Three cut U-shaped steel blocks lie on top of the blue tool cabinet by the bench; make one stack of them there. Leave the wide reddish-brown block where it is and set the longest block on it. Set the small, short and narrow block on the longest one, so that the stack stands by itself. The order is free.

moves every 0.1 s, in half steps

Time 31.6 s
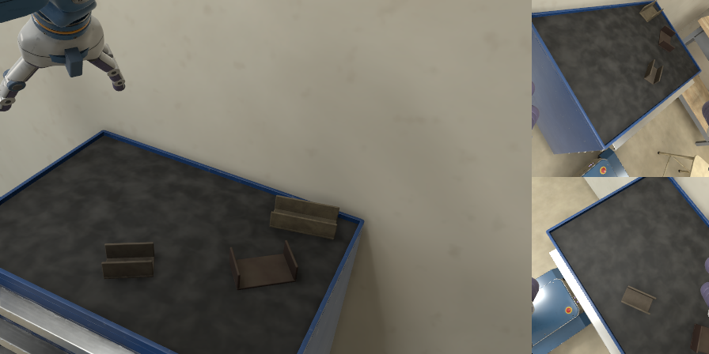C536 R439581403472583549582495556126t500425646i512574647m488574647e416536298 L351586446580560506540455420126t500575645i512426647m488426647e270540363

R498500496t500501500i500499500m500499500 L498500496
R504498498501498497500t500512500i500488500m500488500
R512502500502496492500
R524510507505494484500t500511499i500489499m500489499
R537516514505490477500t500507499i500490499m500490499 L497498495
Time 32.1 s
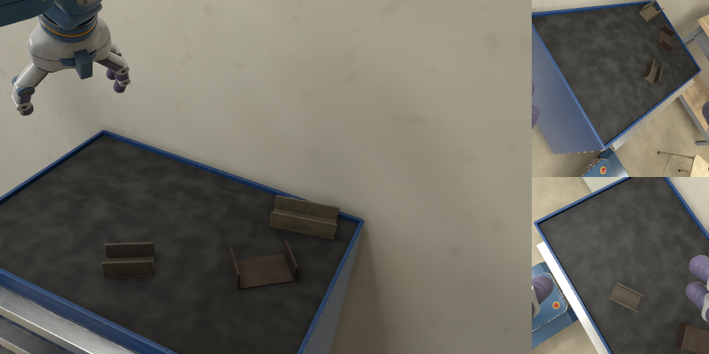C536 R443583405477584549579487559105t500438646i512560647m488560647e416537299 L351586446579560506540455420126t500575645i512426647m488426647e271540363

R546518518505488472500t500506500i500489500m500489500
R549518519505486468500t500506500i500488500m500488500
R549520519504486466500t500506500i500488500m500488500 L496498497
R549522519504486466500t500507500i500488500m500488500
R547522520502486467500t500508500i500488500m500488500
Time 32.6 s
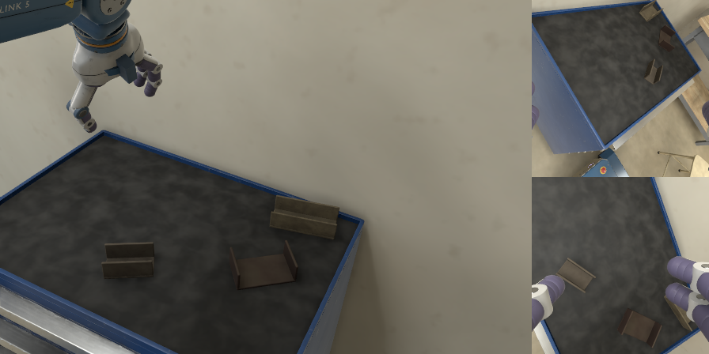C536 R457589411496586550563464568078t500448646i512543647m488543647e419538305 L351586446579560506540455420126t500575645i512426647m488426647e271540363

R549522519502486467500t500509500i500488500m500488500
R549524519501486468500t500509500i500488500m500488500
R549526519498486467500t500509500i500495500m500495500
R548526517498486467500t500509500i500495500m500495500
R548526517498486467500t500511500i500496500m500496500
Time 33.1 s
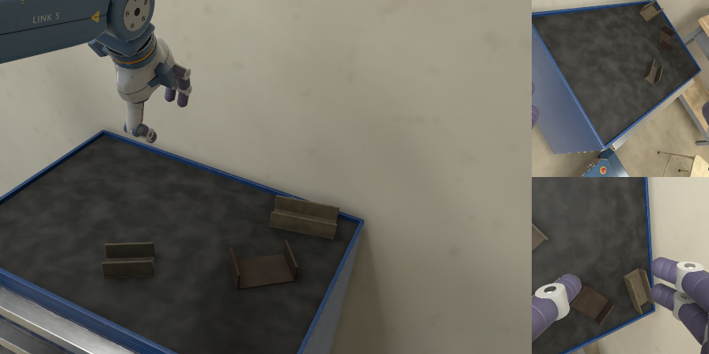C536 R471596418515586549539449577053t500461646i512531647m488531647e421541311 L351586446579560506540455420126t500575645i512426647m488426647e271540363

R548528517496486468500t500508500i500499500m500499500
R549528519493486467500t500509498i500492498m500492498
R549530519493486467500t500505500i500499500m500499500
R547532520493488467500t500509498i500492499m500492499
R549534519491488466500t500517495i500488497m500488497
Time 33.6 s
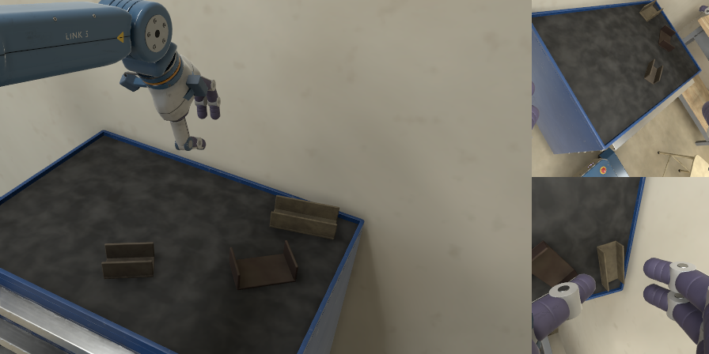C536 R485604424533582547513447584034t500474644i512524646m488524646e425546320 L351586446579560506540455420126t500575645i512426647m488426647e271540363

R548534517490488469500t500499501i500502501m500502501
R548538517489488467500t500494502i500506501m500506501
R548540517489488467500
R548544517487488468500
R548546517485490469500
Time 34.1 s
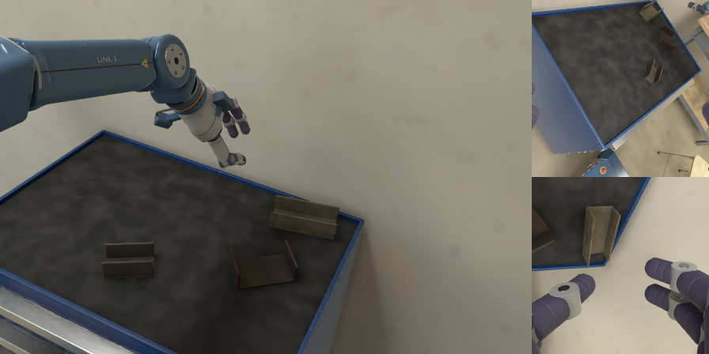C536 R499616430550575542488458590039t500471645i512527646m488527646e428554330 L351586446579560506540455420126t500575645i512426647m488426647e271540363

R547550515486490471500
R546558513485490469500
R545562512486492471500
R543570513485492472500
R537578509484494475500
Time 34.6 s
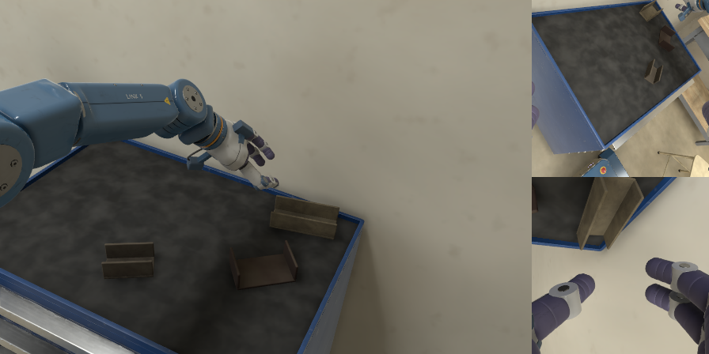C536 R513633436565567537471477593040t500471645i512528646m488528646e433568341 L351586446579560506540455420126t500575645i512426647m488426647e270540363

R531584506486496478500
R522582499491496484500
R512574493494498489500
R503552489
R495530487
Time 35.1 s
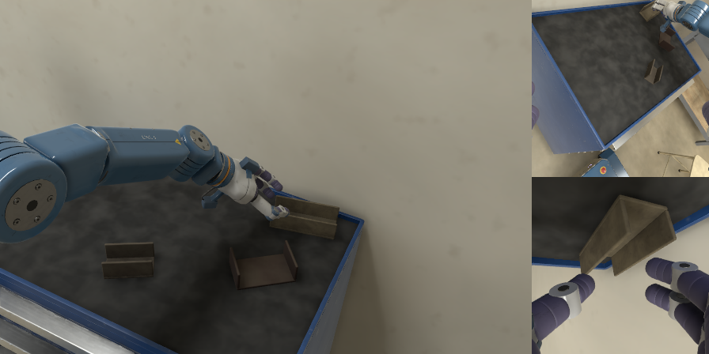C536 R518651439570563534467486593040t500471645i512528646m488528646e436583349 L351586446579560506540455420126t500575645i512426647m488426647e270540363

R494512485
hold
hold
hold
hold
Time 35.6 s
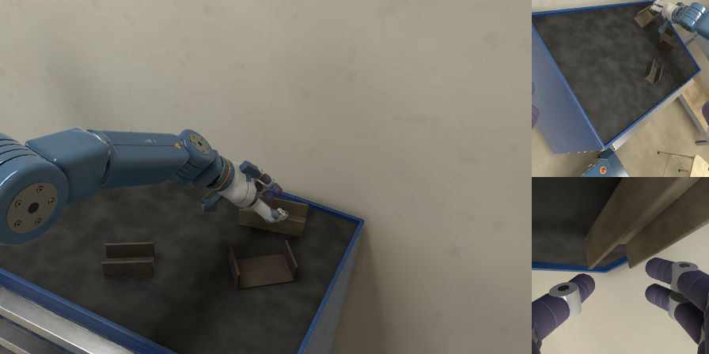C536 R518653439570563534467486593040t500471645i512528646m488528646e436584350 L351586446579560506540455420126t500575645i512426647m488426647e271540363

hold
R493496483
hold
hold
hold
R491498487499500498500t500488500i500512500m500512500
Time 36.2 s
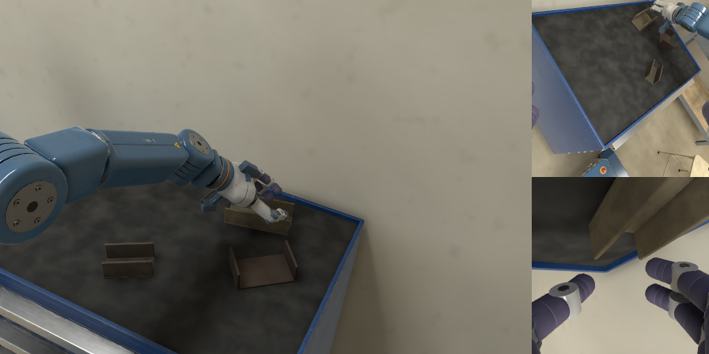C536 R518652438570563534467486593040t500471645i512528646m488528646e436584350 L351586446579560506540455420126t500575645i512426647m488426647e271540363

R487496489498500496500t500476500i500524500m500524500
R481496494498500496500t500473500i500527500m500527500
R477498499496500497500
R475498500495500496500
R475498500495498496500i500504500m500504500
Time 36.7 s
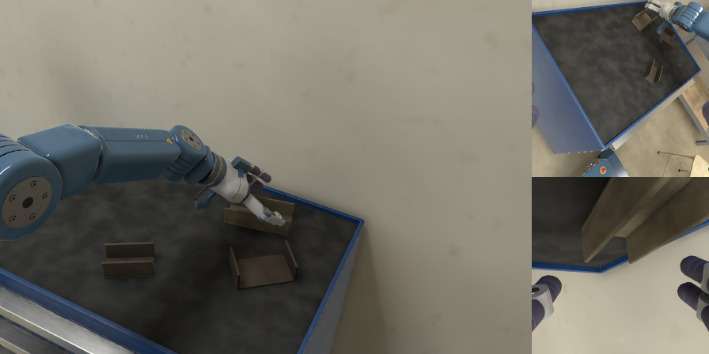C536 R514652441571562533465490593095t500443646i512555647m488555647e433584352 L351586446579560506540455420126t500575645i512426647m488426647e271540363

R475500500495498496500
R472500499494498497500
R472502499494500497500
R472504499494500497500
R470508496494498497500
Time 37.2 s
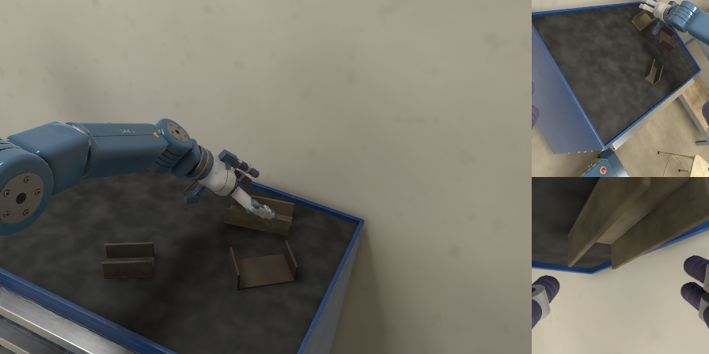C536 R509653445572562531464496593098t500442646i512557647m488557647e429587355 L351586446579560506540455420126t500575645i512426647m488426647e271540363

R471508493493498499500
R475508491493500499500
R478510489493500499500
R481514486
R483514482496500500500t500498500i500502500m500502500
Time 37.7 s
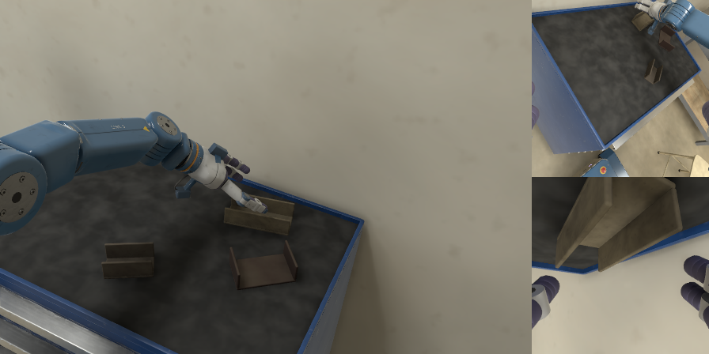C536 R505653448572562529462500593098t500442646i512557647m488557647e427589357 L351586446579560506540455420126t500575645i512426647m488426647e271540363

hold
hold
R491512475497500499500
hold
R492512477
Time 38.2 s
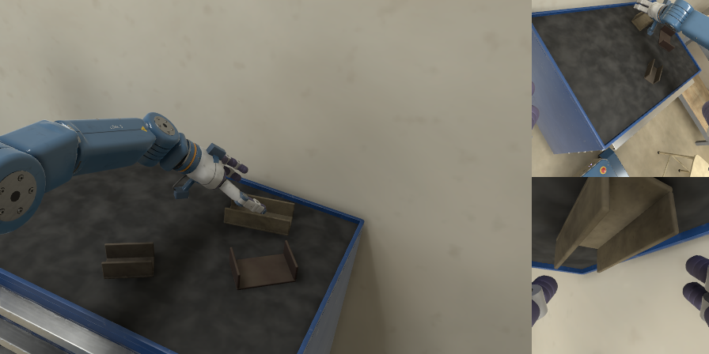C536 R504653448573562530462500593102t500440646i512559647m488559647e426589357 L351586446579560506540455420126t500575645i512426647m488426647e271540363

hold
hold
R494520476
R495530475
R498538476
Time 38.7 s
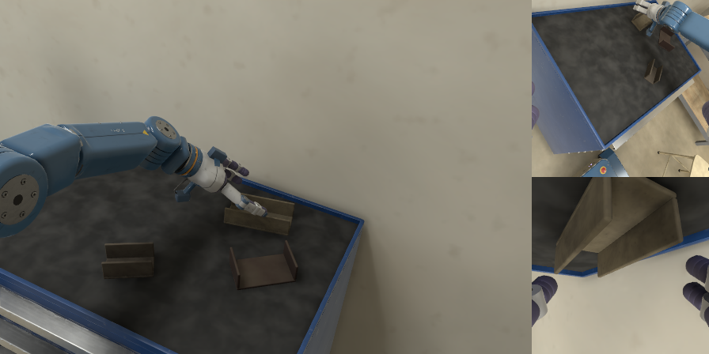C536 R505655448573562529462500593102t500440646i512559647m488559647e427590357 L351586446579560506540455420126t500575645i512426647m488426647e271540363

R498542476
R495544475
R494542473t500502500
R492528465t500501500i500499500m500499500
R490512457500500500500t500503500i500496500m500496500
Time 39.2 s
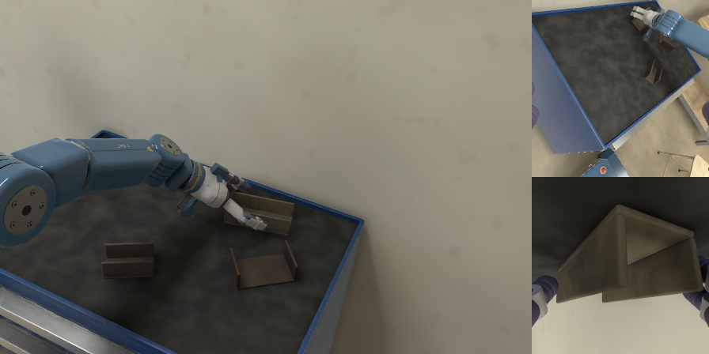C536 R506663446573562529462501593100t500441646i512558647m488558647e428594358 L351586446579560506540455420126t500575645i512426647m488426647e271540363

R488502454t500507501i500495501m500495501
R488502449499500503500t500504500i500501500m500496500
R488500449497500504500i500501500m500496500
R490496453497502504500t500500499
R489496456t500501499m500497499
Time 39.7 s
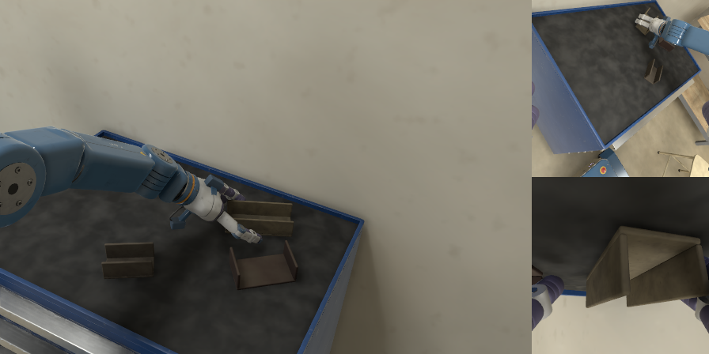C536 R503664437571565529462500592094t500446645i512560646m488553647e429583354 L351586446579560506540455420126t500575645i512426647m488426647e271540363

R490498460499500503500t500502500m500501500
R492496468t500502500
R495496478t500502501i500496501m500496501
R496498484t500513500i500487501m500486500
Rt500526498i500477501m500476499
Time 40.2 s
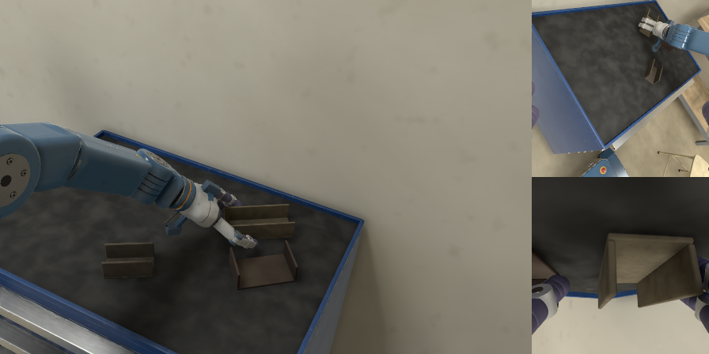C536 R502664433570566529462500592081t500454646i512554647m488550647e429579351 L351586446579560506540455420126t500575645i512426647m488426647e271540363

R499498489t500532495i500472500m500471498
Rt500521496i500480499m500478498
Rt500480501i500508499m500511500
Rt500476500i500511498m500514499
Rt500475499i500512498m500516499
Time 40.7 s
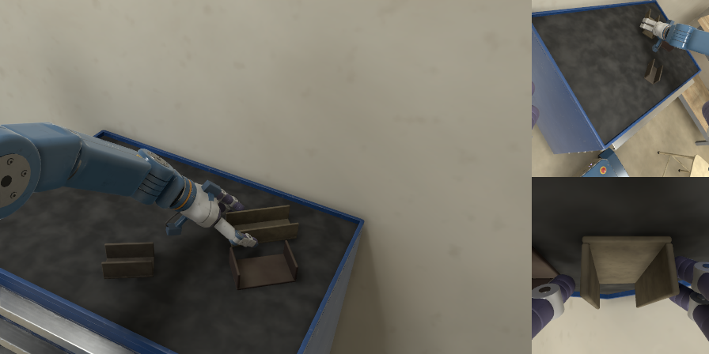C536 R502663433570566529462500592081t500450646i512548647m488548647e429579351 L351586446579560506540455420126t500575645i512426647m488426647e271540363

Rt500492499i500505499m500506499
R498498492500502500500i500502500m500501500
R502498495501502502500t500503501
R508498498502504504500
R516498500506506506500
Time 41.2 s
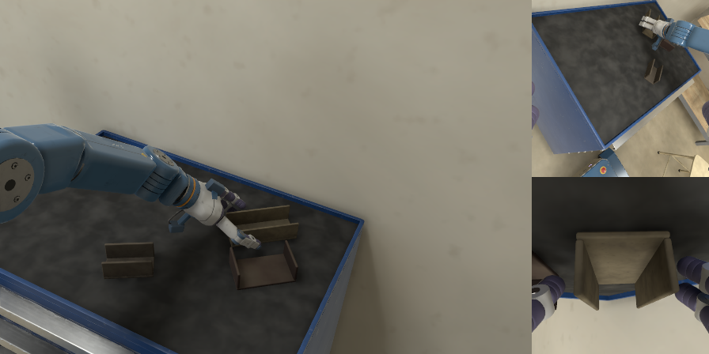C536 R504663434569567528464498593088t500447645i512552646m488552646e430580352 L351586446579560506540455420126t500575645i512426647m488426647e271540363

R519500501506508506500
R521502500506508506500
R520502498506508506500t500501500i500497500m500497500
R518502495506508506500t500511500i500490501m500490501
R514502492505506504500t500504500i500494501m500494501
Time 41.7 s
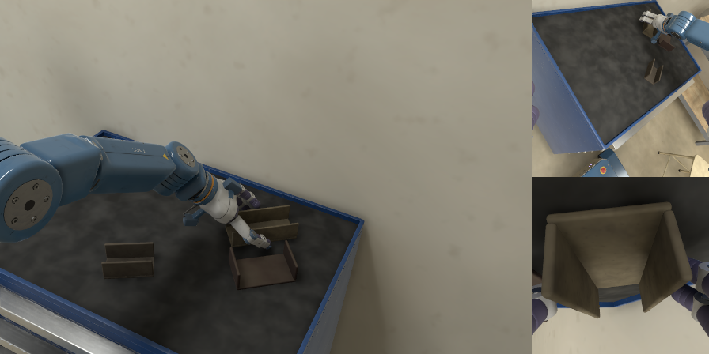C536 R510665436566570527471491595078t500452646i512547647m488547647e433587353 L351586446579560506540455420126t500575645i512426647m488426647e271540363

R506502490504504503500t500503500i500495500m500495500
R500500488
Rt500501500
Rt500502500
Ri500496500m500496500
Rt500513499i500488499m500488499
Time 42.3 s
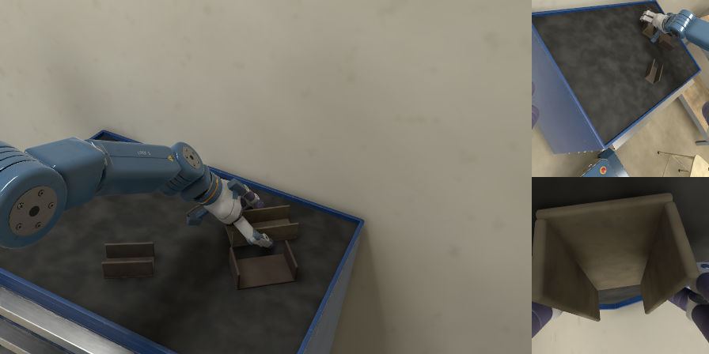C536 R511665437565571527472490595073t500454646i512543646m488543646e434589353 L351586446579560506540455420126t500575645i512426647m488426647e271540363

Rt500508500i500491500m500491500
Rt500512500i500495500m500495500
Rt500499500i500495501m500500501
Rt500512498i500492499m500491499
Rt500524494i500482496m500480496
Rt500535489i500475493m500472493
Rt500534489
Rt500535488i500474492m500472492
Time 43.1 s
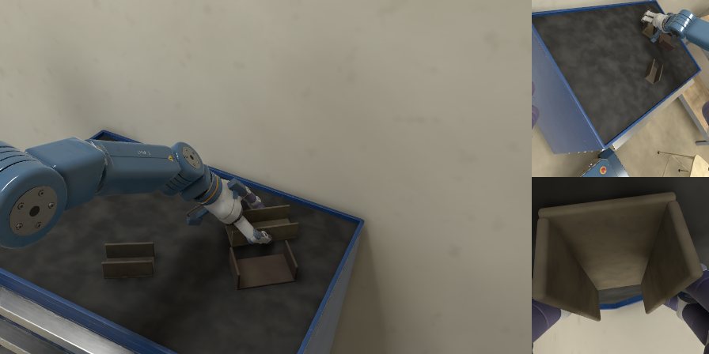C536 R511665437565571527472490595054t500463645i512533646m488535646e434589353 L351586446579560506540455420126t500575645i512426647m488426647e271540363

Rt500534489i500474493
Rt500533490
hold
R496496484t500532490i500475493m500473493
R496488484
R496474484
R497446481
R495424471
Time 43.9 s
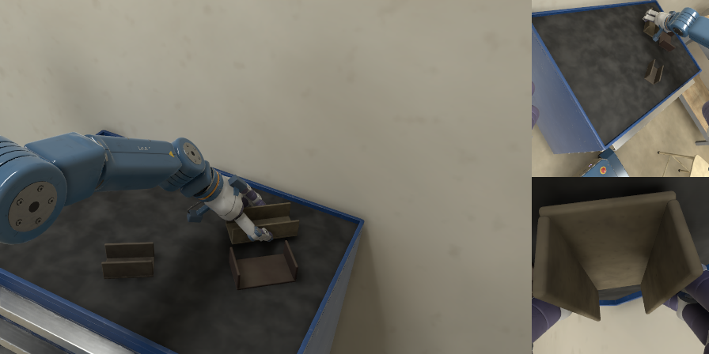C536 R512661436565571527472490595054t500463645i512533646m488535646e434585352 L352586446579561506540455420126t500575645i512426647m488426647e271540363

R496422447
R499434423
R503456409500504500500
R503476405
R501496415
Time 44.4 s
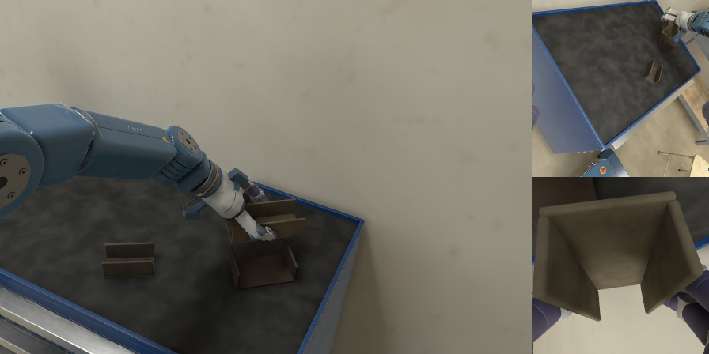C536 R512649419565571527472490596054t500463645i512533646m488535646e436566337 L352586446579561506540455420126t500575645i512426647m488426647e271540363

R500506429
R498508451
R496506472
R496504484
hold
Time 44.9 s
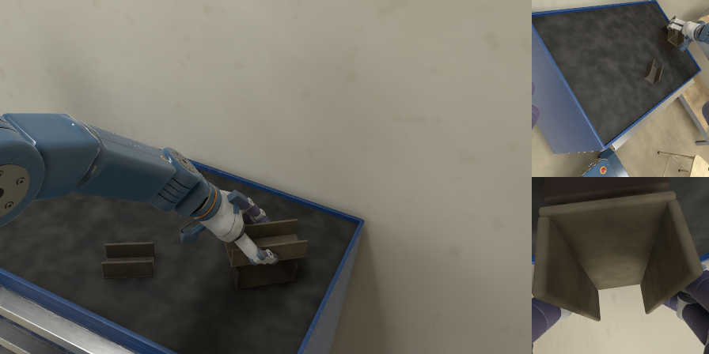C536 R512651410565571526473490596054t500463645i512533646m488535646e440563331 L352586446579561506540455420126t500575645i512426647m488426647e271540363

hold
hold
hold
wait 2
R494492489
hold
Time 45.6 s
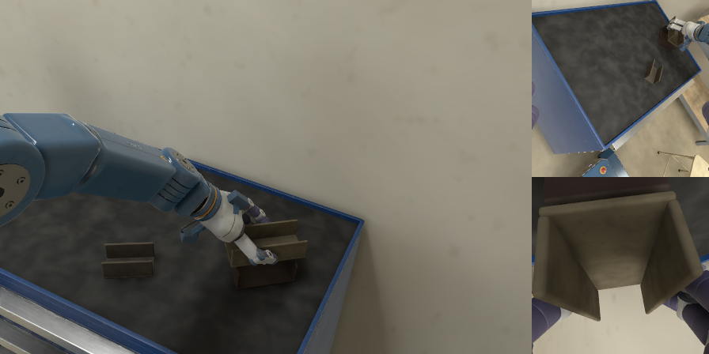C536 R512651410565571526473490596054t500463645i512533646m488535646e439563331 L352586446579561506540455420126t500575645i512426647m488426647e271540363

hold
hold
R494502489
R494508489
R495512491
R497510490
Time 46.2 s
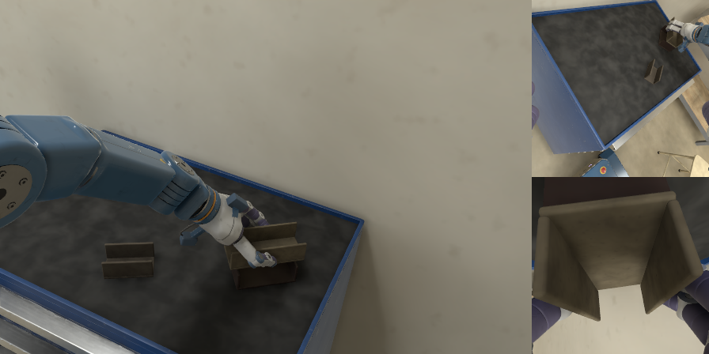C536 R512654410565571526473490596054t500463645i512533646m488535646e440564332 L352586446579561506540455420126t500575645i512426647m488426647e271540363

R496506489
R496504489t500524494i500481496m500480495
Rt500508499i500494499m500493499
Rt500499500i500501500m500501500
Rt500497500i500503500m500503500
